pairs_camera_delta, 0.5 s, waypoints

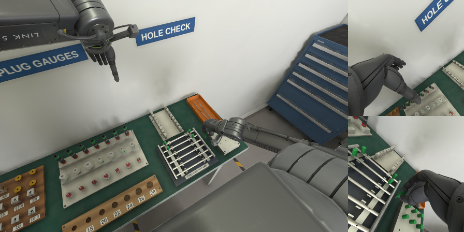R 155 84 732, -3 57 82, -49 -72 49, 5, tips 12 30 104, 18 49 106, 3 47 106, -8 34 55, -18 33 50. L -189 -142 468, 0 62 78, 48 69 -55, 81, tips 13 10 103, 18 -89 104, 3 -90 105, -11 -90 102, -24 -88 86. Base. Head -29 52. Camera 1557, 0 -62 -79

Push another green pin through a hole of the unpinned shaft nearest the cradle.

R: position x=-37 y=+9 z=+8 rotation rx=+0.0 ry=-0.3 rz=+0.0 grip=-5 thumb thumb_x=+2 thumb_y=+7 thumb_z=-2 index index_x=-1 index_y=-7 index_z=-2 middle middle_x=+0 middle_y=+0 middle_z=+0 ring ring_x=+0 ring_y=+0 ring_z=+0 little little_x=+0 little_y=+0 little_z=+0 | L: position x=+0 y=+0 z=+0 | base forward=+0 left=+0 turn_left=+0.0
